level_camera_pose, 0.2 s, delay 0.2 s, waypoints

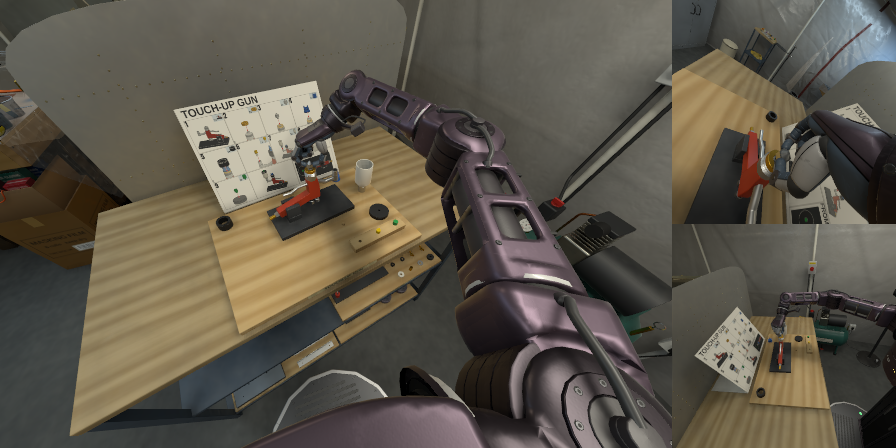R -71 347 475, -13 99 -9, -98 -14 -15, 5, tips 14 26 91, 15 49 91, 5 38 53, -9 36 47, -18 35 43. Base. Camera 1378, 0 77 64, 100 0 0
R482587369487599491402486485005t500500500i500500500m500500500r500500500l500500500 B500500500

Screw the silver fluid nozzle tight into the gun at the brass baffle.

R483586369487599491402486485000t500505499i501494496r501499501l501499501
